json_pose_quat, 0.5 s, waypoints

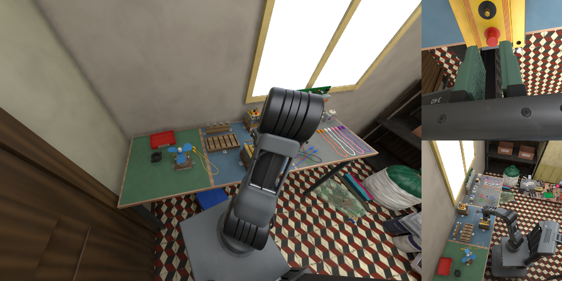R 345 -294 194, 0 1 -100, -21 -98 -1, 19. Base. Camera 12 134 763, 61 -27 -75, -41 -91 0
{"arm": {"position": [0.345, -0.294, 0.194], "rotation": [0.003, -0.994, 0.105, -0.001], "gripper": 0.019}, "base": [0.000, 0.000, 0.000]}

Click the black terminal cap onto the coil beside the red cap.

{"arm": {"position": [0.345, -0.294, 0.193]}, "base": [-0.027, 0.000, -0.011]}
